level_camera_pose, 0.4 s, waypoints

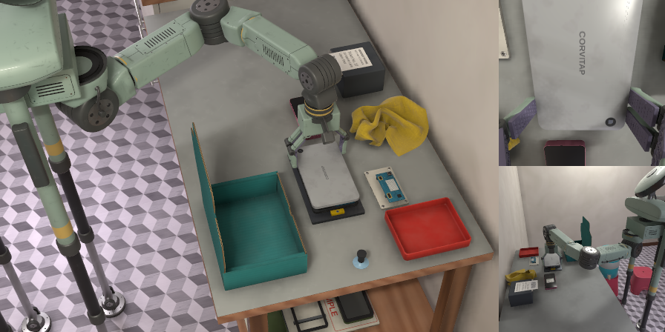R 100 1266 1200, 0 100 0, -98 0 -22, 107. Base. Camera 1303, -3 73 68, 100 5 0
R525817550500600500402500478107 B500500500

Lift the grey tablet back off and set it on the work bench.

R518801557500600500402500481098
